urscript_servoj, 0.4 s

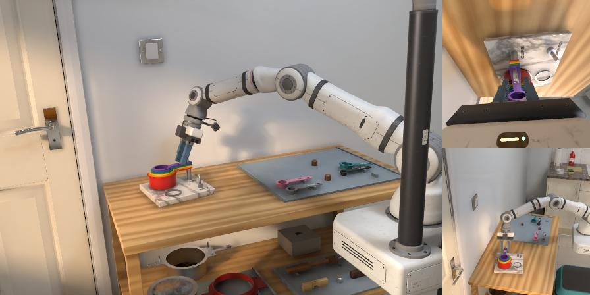R joints -33 58 48 24 65 -74, 656 485 101, -6 41 -91, -99 -14 0, 31. Torso joints 404. Base. Camera -833 854 571, 91 -32 -27, -34 -94 -6
servoj([-0.5743, 1.0140, 0.8445, 0.4250, 1.1343, -1.2862])
rq_move(183)
set_torso([0.404])
set_base([0.000, 0.000, 0.0000])

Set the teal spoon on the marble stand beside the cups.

servoj([-0.5535, 0.9398, 0.9302, 0.4331, 1.1289, -1.3092])
rq_move(176)
set_base([0.000, 0.000, 0.0002])
